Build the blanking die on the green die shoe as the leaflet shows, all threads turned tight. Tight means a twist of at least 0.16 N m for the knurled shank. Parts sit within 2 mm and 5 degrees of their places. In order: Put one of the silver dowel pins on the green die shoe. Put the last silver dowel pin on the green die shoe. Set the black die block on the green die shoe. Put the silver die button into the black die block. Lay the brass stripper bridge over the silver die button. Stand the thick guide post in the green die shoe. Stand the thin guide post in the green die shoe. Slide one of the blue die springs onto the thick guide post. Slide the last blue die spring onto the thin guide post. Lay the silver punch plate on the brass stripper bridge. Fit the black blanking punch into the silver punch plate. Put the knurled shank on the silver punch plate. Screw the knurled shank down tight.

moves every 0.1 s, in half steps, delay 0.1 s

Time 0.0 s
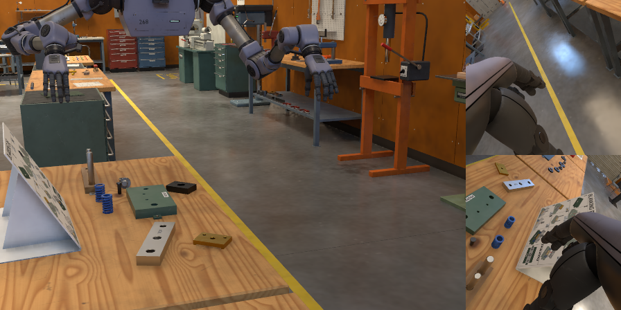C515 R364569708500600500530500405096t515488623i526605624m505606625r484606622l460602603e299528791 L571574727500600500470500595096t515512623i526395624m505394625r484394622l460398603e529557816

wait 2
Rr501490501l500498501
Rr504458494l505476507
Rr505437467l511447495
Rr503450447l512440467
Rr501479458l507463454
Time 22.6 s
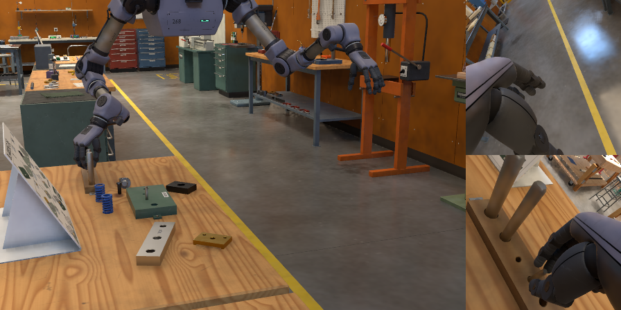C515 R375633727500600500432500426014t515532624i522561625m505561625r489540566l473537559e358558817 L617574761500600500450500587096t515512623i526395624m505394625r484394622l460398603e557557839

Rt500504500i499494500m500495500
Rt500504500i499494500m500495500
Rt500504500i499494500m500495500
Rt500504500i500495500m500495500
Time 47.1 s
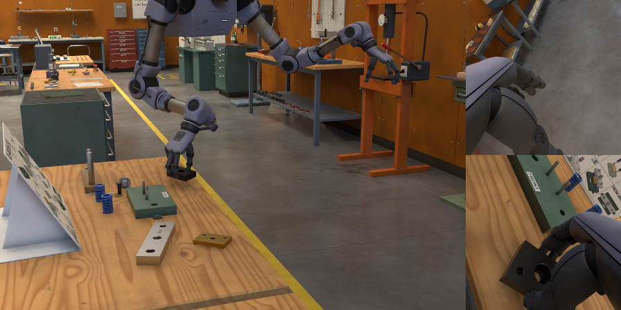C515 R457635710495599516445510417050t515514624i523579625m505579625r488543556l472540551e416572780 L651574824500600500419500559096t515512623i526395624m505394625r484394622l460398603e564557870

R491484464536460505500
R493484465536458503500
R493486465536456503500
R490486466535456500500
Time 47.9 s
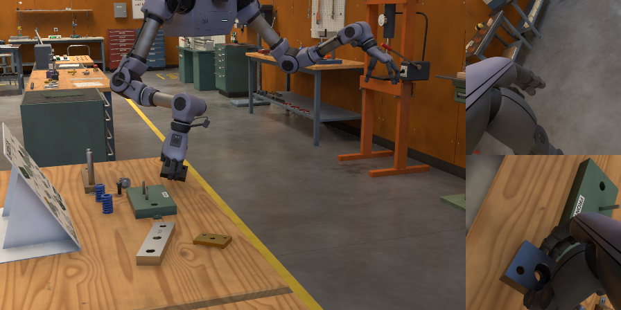C515 R452629698471581551500553415050t515515624i523580625m505580626r488543556l472540551e406563748 L651574824500600500419500559096t515512623i526395624m505394625r484394622l460398603e564557870

R491484464529456490500
R489484463529456487500
R489482463527454486500
R491482464525456482500
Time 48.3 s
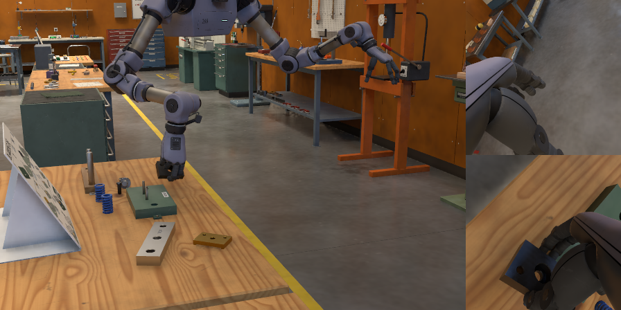C515 R450626691460572556530568433050t515515624i523580625m505580626r488543556l472540551e404557736 L651574824500600500419500559096t515512623i526395624m505394625r484394622l460398603e564557870

R488482465521456480500
R488480462521454477500
R488480462518456474500
R488480462515456472500
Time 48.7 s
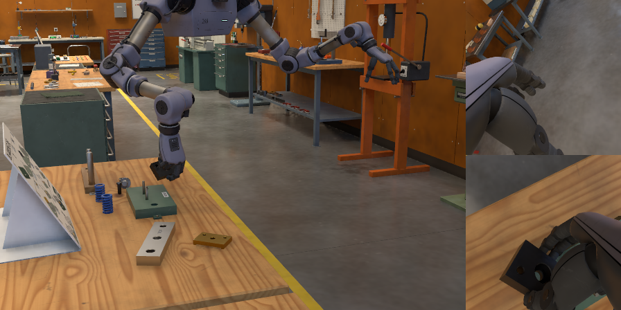C515 R447623684454571553559570458050t515515624i523580625m505580626r488543556l472540551e404550726 L651574824500600500419500559096t515512623i526395624m505394625r484394622l460398603e564557870

R484478460511456469500
R483478462508458467500
R483476462504458463500
R483476462499460462500
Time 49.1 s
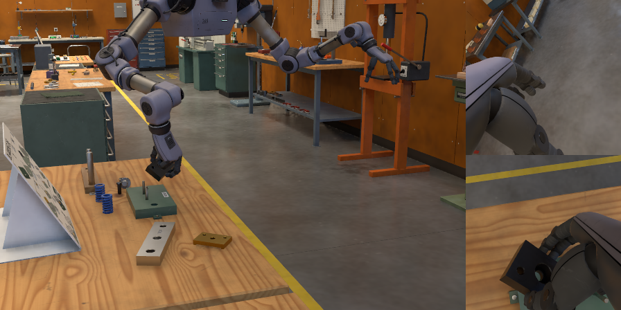C515 R444620676456579543583554485050t515515624i523580625m505580626r488543556l472540551e401541719 L651574824500600500419500559096t515512623i526395624m505394625r484394622l460398603e564557870

R481478461495462462500
R481478461490464462500
R480480463486464461500i499481497m500482495
R480484463481466461500
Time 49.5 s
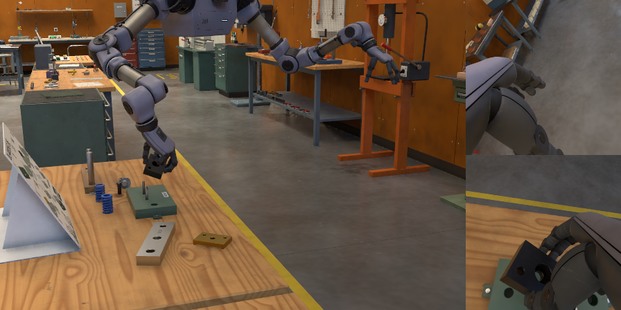C515 R441616668470591528595529507050t515515624i523580625m505580626r488543556l472540551e398532714 L651574824500600500419500559096t515512623i526395624m505394625r484394622l460398603e564557870

R479492464478470463500
R480498467477474465500
R484506476478478471500
R489514487479482476500
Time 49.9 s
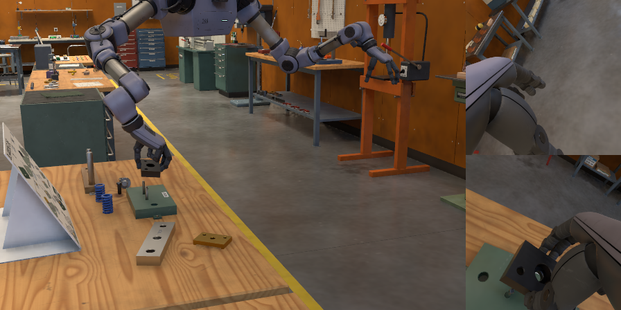C515 R438617661491599509597507523050t515515624i523580625m505580626r488543556l472540551e396527713 L651574824500600500419500559096t515512623i526395624m505394625r484394622l460398603e564557870

R494518494482488483500
R497522498488492488500
R498518499
R501506498497498498500
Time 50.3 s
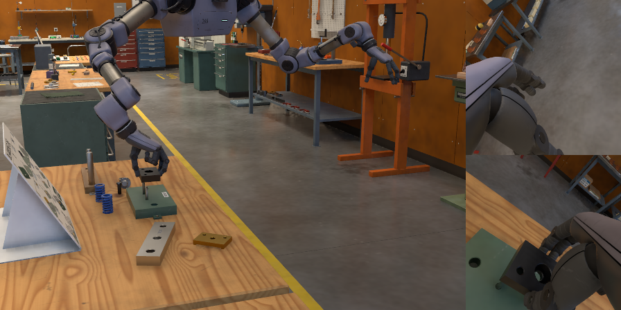C515 R438622660500600500596500529050t515515624i523580626m505580626r488543556l472540551e396530714 L651574824500600500419500559096t515512623i526395624m505394625r484394622l460398603e564557870

hold
hold
hold
R498502499500498500500
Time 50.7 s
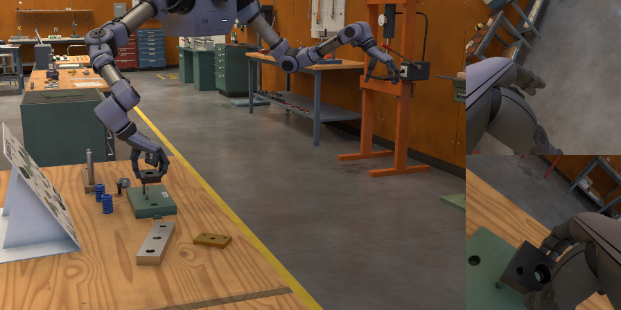C515 R438622660500600499596500529050t515515624i523580626m505580626r488543556l472540551e396529714 L651574824500600500419500559096t515512623i526395624m505394625r484394622l460398603e564557870

R497506501499498497500
R499508502499498497500
R498506499
R499506497
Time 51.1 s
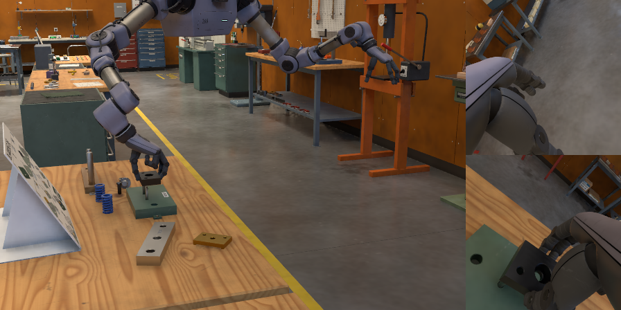C515 R437624660501600499595499530050t515515624i523580626m505580626r488543556l472540551e397532715 L651574824500600500419500559096t515512623i526395624m505394625r484394622l460398603e564557870

R501506498
R501510498
R499512497
R499520497
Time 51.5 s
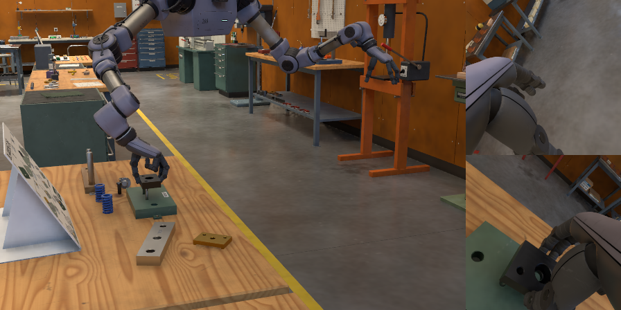C515 R437627660501600499595499530050t515515624i523580626m505580626r488543556l472540551e399535715 L651574824500600500419500559096t515512623i526395624m505394625r484394622l460398603e564557870

R499528497
R500532500
R500530500
R499522497
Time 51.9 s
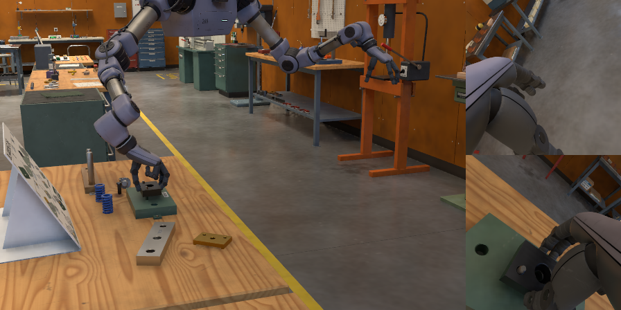C515 R437634660501600499595499530050t515515624i523580626m505580626r488543556l472540551e405541716 L651574824500600500419500559096t515512623i526395624m505394625r484394622l460398603e564557870

R501512498
hold
R499498497
hold
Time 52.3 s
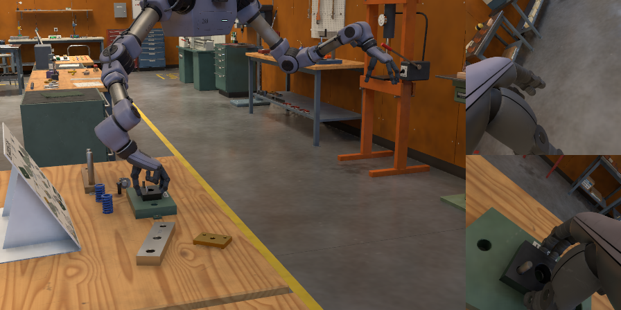C515 R437635660501600499595499530050t515515624i523580625m505580626r488543556l472540551e407542716 L651574824500600500419500559096t515512623i526395624m505394625r484394622l460398603e564557870

hold
R499502497t503525495i499486498m500486496
Rt501509499i500495500m500495499
Rt499500500i500501500m500501500
Rt499500500
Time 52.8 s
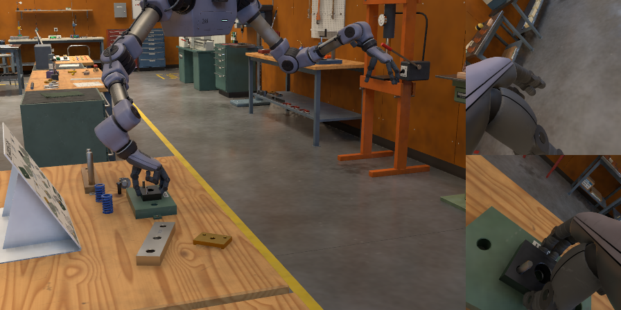C515 R437636660501600499595499530051t516514624i524580626m505580626r488543556l472540551e408543716 L651574824500600500419500559096t515512623i526395624m505394625r484394622l460398603e564557870

R500500500t499500500m500501500
Rt500499500i500501500
Rt500498500i500503500m500503500
Rt500493500i501507500m500507500r500499503l500499502
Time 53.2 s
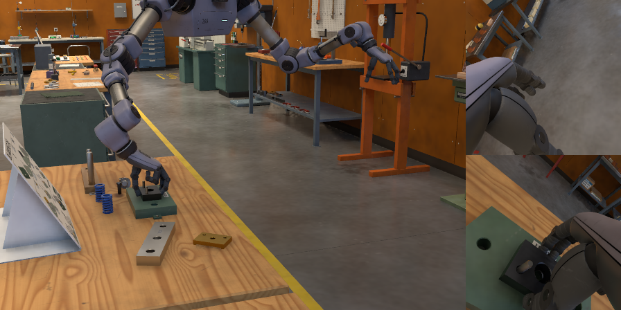C515 R437636660501600499595499530055t515512624i524582626m505582626r488543556l472540551e408543716 L651574824500600500419500559096t515512623i526395624m505394625r484394622l460398603e564557870

Rt500492500i501508500m500508500r500499505l500499504
Rt500495500i500504500m500504500r500499505l500499505
Rm500500499r500499506l500499505
Ri500498500m500498500r500499505l500499504
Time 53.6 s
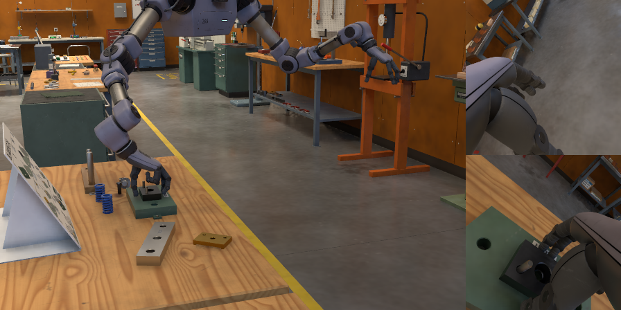C515 R437636660501600499595499530069t515505625i524590626m505589626r488542561l473539555e408543716 L651574824500600500419500559096t515512623i526395624m505394625r484394622l460398603e564557870

R500498500m500499500r500499504l500499503
R500488500t500501500l500499502
R498478499
R498472499
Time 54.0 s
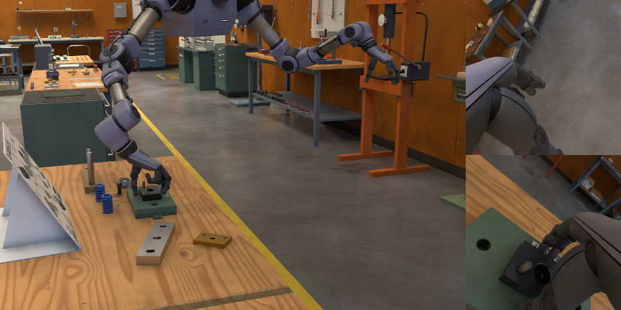C515 R438634660501600499595499530068t515505625i524588626m505588625r489540566l473538559e405541716 L651574824500600500419500559096t515512623i526395624m505394625r484394622l460398603e564557870

R501474503
R501484503
R499494502
hold
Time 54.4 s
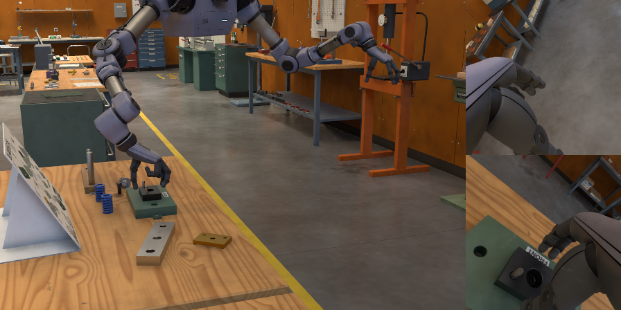C515 R437630660501600499595500530067t515506625i524588626m505588625r489540566l473537559e401538716 L651574824500600500419500559096t515512623i526395624m505394625r484394622l460398603e564557870

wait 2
Rt500498500i500502500m500495499
Rt500493501i501508501m500478490
Rt500487500i501511501m500463472
Rt500485498i501511499m500464460
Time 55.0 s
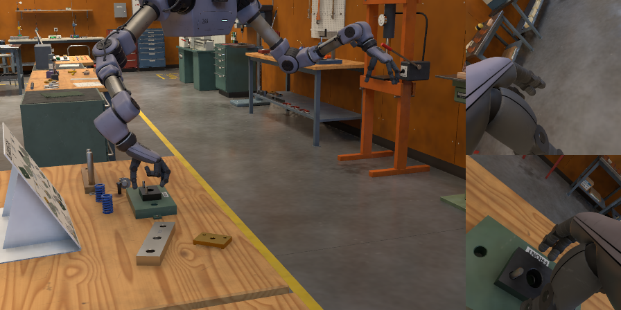C515 R437630660501600499595499530067t515501625i525594626m505572619r489540566l473537559e402538716 L651574824500600500419500559096t515512623i526395624m505394625r484394622l460398603e564557870

Ri501508498m500480462
hold
hold
Rm500500497
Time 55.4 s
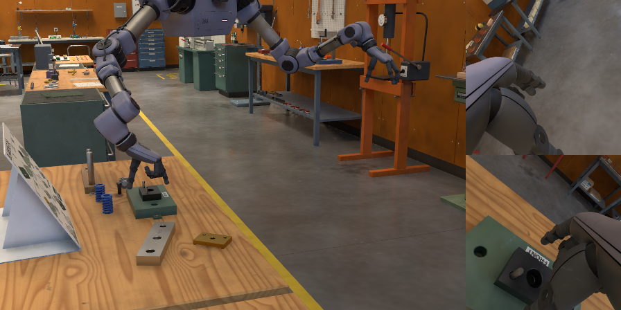C515 R437630660501600499595499530071t515488623i526604625m505544576r489540566l473537559e402538716 L651574824500600500419500559096t515512623i526395624m505394625r484394622l460398603e564557870

hold
hold
R500492500508506507500t500507501i499494501
R501482503515512514500t500511501i499491501
R504476509524518522500t500513501i499489501
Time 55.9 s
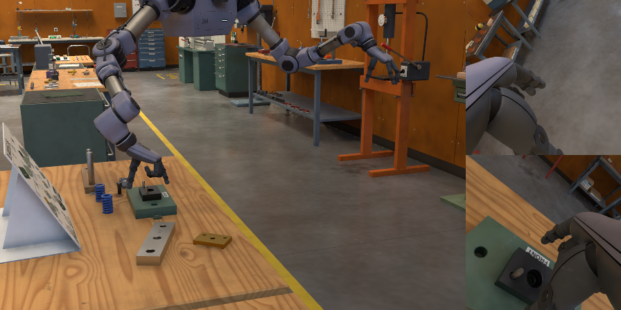C515 R437629660498600502596501528065t515492624i525600625m505544574r489540566l473537559e402537715 L651574824500600500419500559096t515512623i526395624m505394625r484394622l460398603e564557870

R504480521530522527500t500511497i499490498
R504484533534530532500t500511492i499490494
R502488539533534538500t500511488i499490489
R502492543533538543500t500510487i499490486
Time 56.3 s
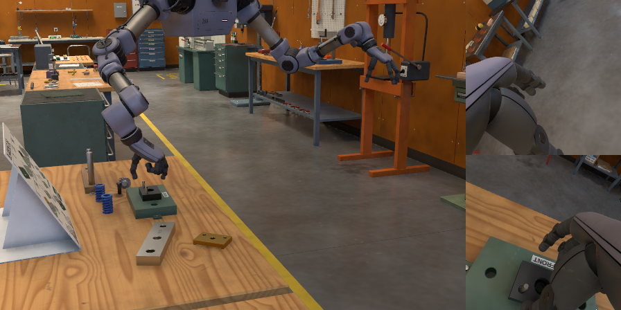C515 R437625666481595525598517512041t515508619i524585622m505544574r489540566l473537559e402537716 L651574824500600500419500559096t515512623i526395624m505394625r484394622l460398603e564557870

R503496546530540544500t500509492i499491490
R500500547525540543500t500504496i500496495
R498502546522540546500t500503499i499496499
R499502548518544548500t500504499i500498499
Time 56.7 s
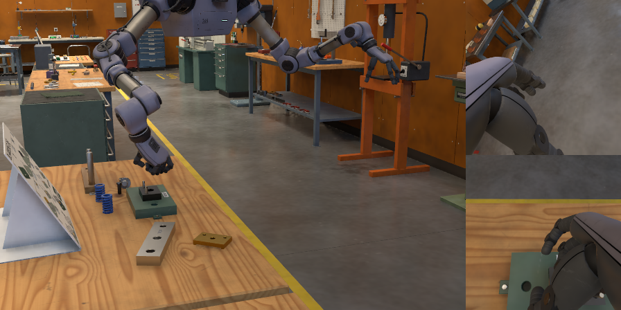C515 R436623676464579550588546492027t515518609i524575609m505544574r489540566l473537559e402541718 L651574823500600500419500559096t515512623i526395624m505394625r484394622l460398603e564557870

R499502548513544548500t501506499i500496499m500500498r500500498l500500499
R494502550509546547500t500501500i500499500m500499500r500500501l500500501
R490504548504546547500i500500501r500500501l500500501
R486502547500546547500m500500501
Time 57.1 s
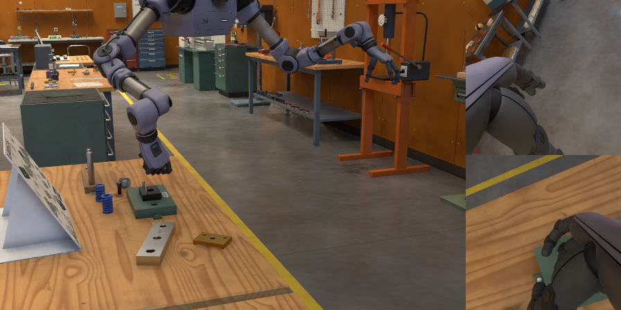C515 R435623687460561569562573472021t516522608i523572609m505543574r489540566l473537559e399543722 L651574824500600500419500559096t515512623i526395624m505394625r484394622l460398603e564557870

R483502548496546546500
R478500545492546544500t500499500
R473500545488548544500
R470498543484550542500
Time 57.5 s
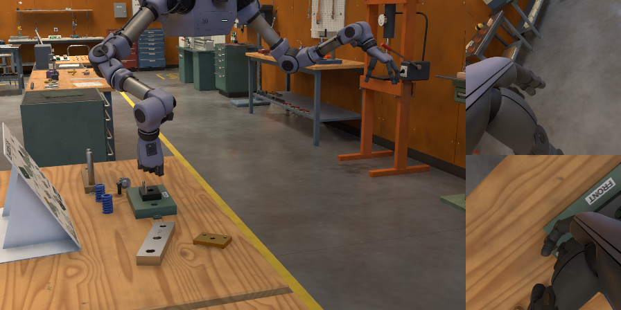C515 R432623697466551579523586454023t515520608i523573610m505544574r489540566l473537560e393541727 L651574824500600500419500559096t515512623i526395624m505394625r484394622l460398603e564557870

R468498542483548541500
R465496539479548539500
R462496540475548538500
R458496535472548535500
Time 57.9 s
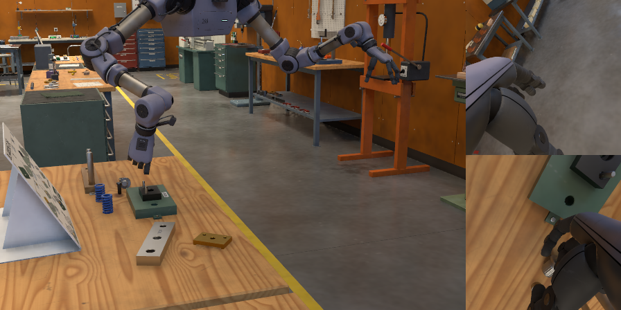C515 R425623705479555581481579441023t515520608i523573610m505544574r489540566l473537560e384533729 L651574824500600500419500559096t515512623i526395624m505394625r484394622l460398603e564557870

R460498532469548533500
R459496534465548531500
R461496535465548528500
R459500534462546524500
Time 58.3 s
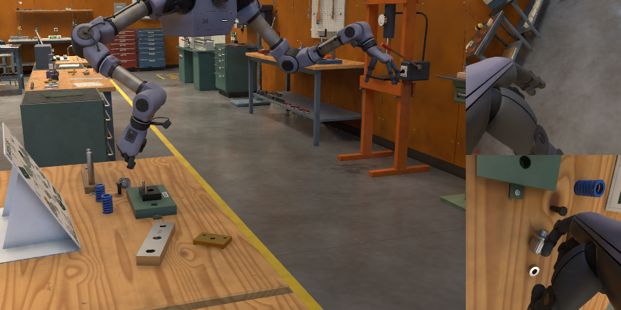C515 R417623712491570571445556438023t515520608i523573610m505544574r489540566l473537560e378522728 L651574824500600500419500559096t515512623i526395624m505394625r484394622l460398603e564557870

R459504534461546523500
R463510534459546522500
R464514532455548520500
R470522531456546515500
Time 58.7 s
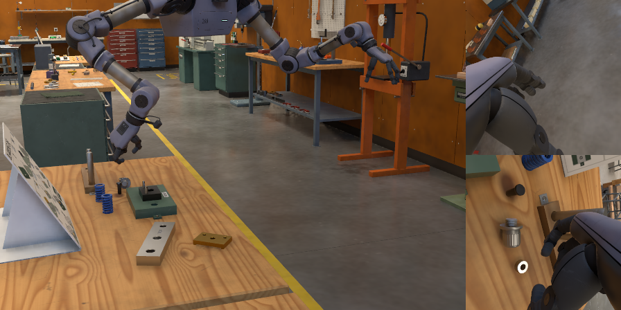C515 R410624718499587550419528449023t515520608i523573610m505544574r489540566l473537560e372524739 L651574823500600500419500559096t515512623i526395624m505394625r484394622l460398603e564557870

R475528527454544514500
R481534524455542513500
R489536519459536510500
R494530510465530507500
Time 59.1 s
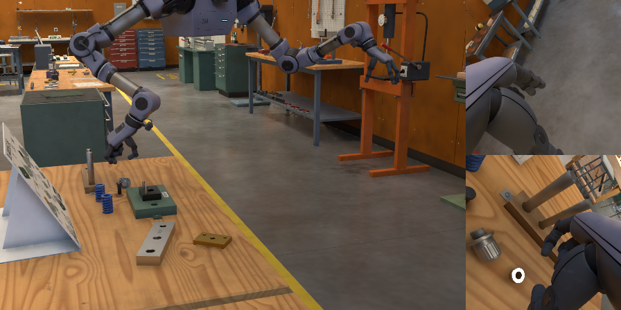C515 R405630722501598521405507471023t515520608i523573610m505544574r489540566l473537560e373539763 L651574824500600500419500559096t515512623i526395624m505394625r484394622l460398603e564557870

R498528508469526505500
R500524504479516504500
R501522503487510502500
R500514500
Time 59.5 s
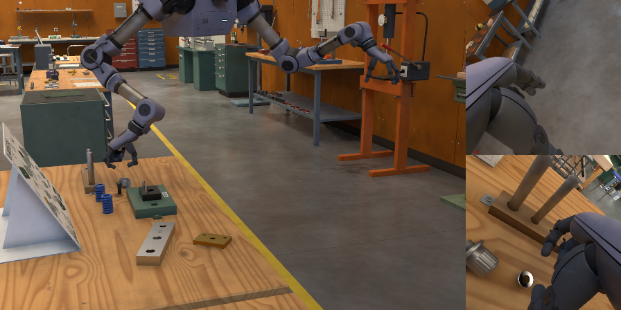C515 R404636723500600502401500485023t515520608i523573610m505544574r489540566l473537560e378547774 L651574824500600500419500559096t515512623i526395624m505394625r484394622l460398603e564557870

hold
hold
hold
R501514503498500499500t500501500i500499500
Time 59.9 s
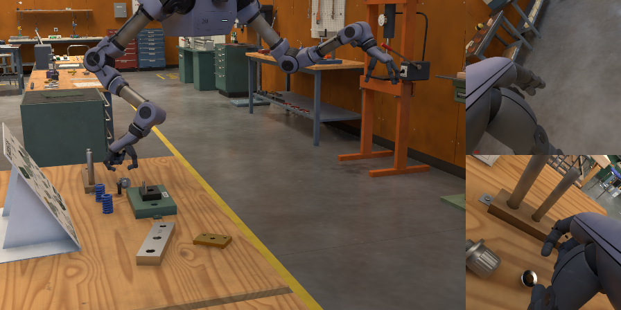C515 R404637723500600500401500487023t515520608i523573610m505544574r489540566l473537560e379547774 L651574824500600500419500559096t515512623i526395624m505394625r484394622l460398603e564557870

R501528503t500502500i500498500
R501534503l500500499
R500530500t501505499i500495498m500500498r500500498l500500498
R498524499t500499500i500499500m500499500r500499500l500500499
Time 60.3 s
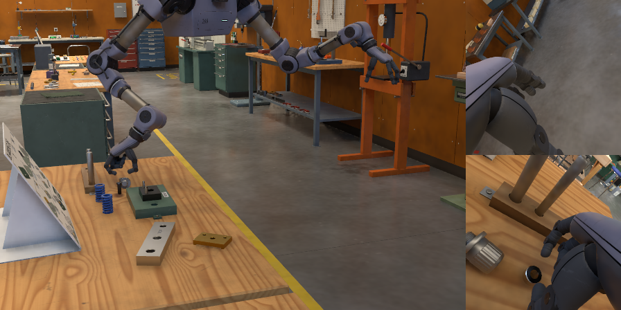C515 R404642723500600500401500487021t515522608i523571610m505544574r489540566l473537559e382551777 L651574824500600500419500559096t515512623i526395624m505394625r484394622l460398603e564557870

R500520500t500502499i500497499m500500499r500500499
Rt500499501i500502501m500500501r500500501l500500501
hold
hold
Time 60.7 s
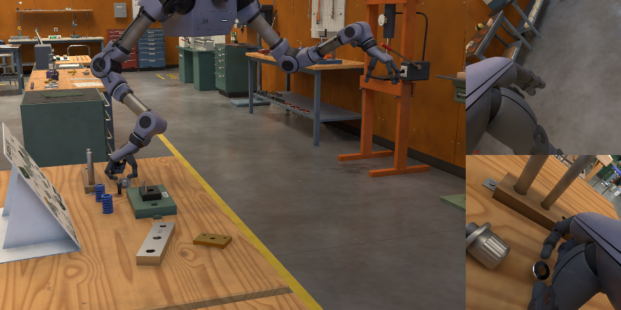C515 R404646723500600500401500487018t516523608i523569609m505543574r489540566l473537559e384553778 L651574824500600500419500559096t515512623i526395624m505394625r484394622l460398603e564557870

R500500500t500503500i500496500
Rt500505500
Ri500495500
Ri500495500
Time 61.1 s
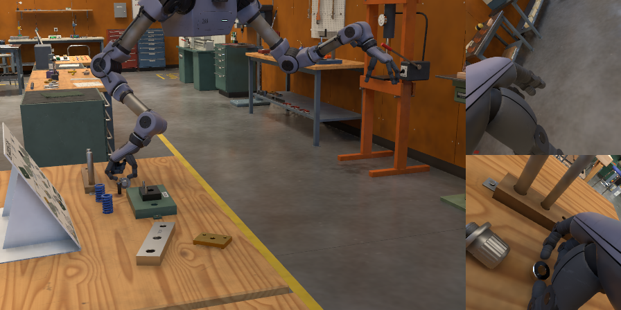C515 R404646723500600500401500487014t516526609i523567609m505543574r489540566l473537559e384553778 L651574824500600500419500559096t515512623i526395624m505394625r484394622l460398603e564557870

Ri500495500
Rt500501500i500495500
Rt500498500i500499500
Rt500503498i500497498m500500499r500500499l500500499
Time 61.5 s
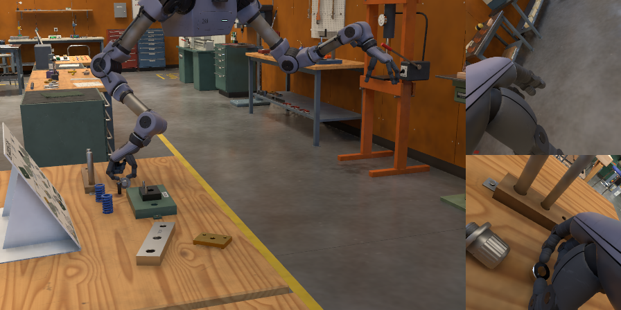C515 R404646723500600500401500487011t516526609i522562610m505543574r489540566l473537559e384553778 L651574823500600500419500559096t515512623i526395624m505394625r484394622l460398603e564557870

R500498500m500500498r500500498l500500498
R500492500t500505498i499496498m500500497r500500497
R500486500l500501498
R500482500t501505498i500495498m500500498r500501498
R500480500t501506498i499494498m500500498
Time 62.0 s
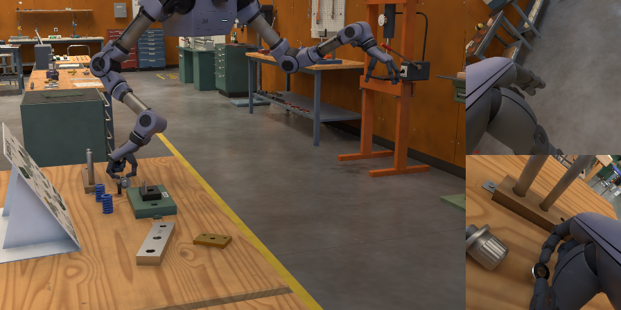C515 R404644723500600499401500487010t515528608i522562609m505544571r489540563l473538557e382551777 L651574824500600500419500559096t515512623i526395624m505394625r484394622l460398603e564557870

R500478500t501507498i499493497m500500498r500501498l500500499
R500482500
R500490500t501509497i499491496m500500498l500500498
hold
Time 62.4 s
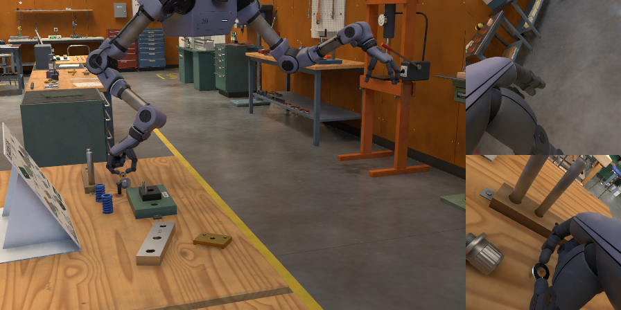C515 R404640723500600500401500487010t515528608i522561610m505544569r488541561l473538556e380549776 L651574823500600500419500559096t515512623i526395624m505394625r484394622l460398603e564557870

Rt502511496i499490495r500500499
hold
R501488498500498500500t503512495i499489494m500500499r500500498l500501499
R503468495500492500500
